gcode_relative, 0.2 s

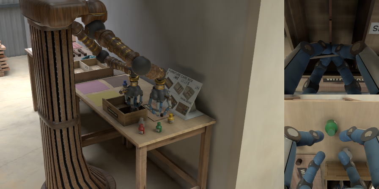R 449 -437 998, 0 0 -100, -71 71 0, 50, tips 0 -35 179, 35 0 179, 0 35 179, -35 0 179. L 408 -173 942, 0 0 -100, -70 71 0, 4, tips 0 12 177, 11 2 177, -1 -12 177, -13 -1 177. Base. Camera -842 -2199 2045, 50 77 -39, 84 -54 1

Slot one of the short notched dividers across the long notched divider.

T1 G91 G1 X0.0 Y0.0 Z0.0 A0.0 B0.0 C0.0 S50.6
T2 G91 G1 X0.0 Y0.0 Z0.0 A1.7 B-0.1 C0.0 S0.0
